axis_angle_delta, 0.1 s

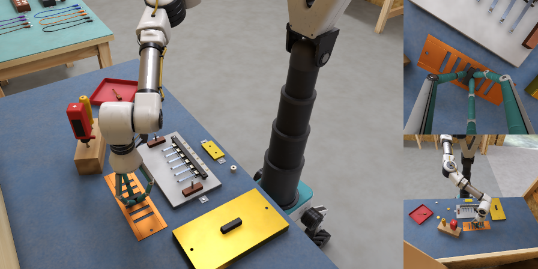R 664 -15 15, 0 0 -100, 10 99 0, 14, tips 0 -18 200, 12 7 199, -6 6 201. Base. Camera 884 592 808, -45 -59 -67, -79 61 0

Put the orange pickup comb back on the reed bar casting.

position: 0.0 0.0 0.0; gripper: 0.0; thumb: 0.0 1.4 -0.5; index: -1.4 -0.9 -0.6; middle: 1.4 -1.1 -0.8
base: 0.0 0.0 0.0
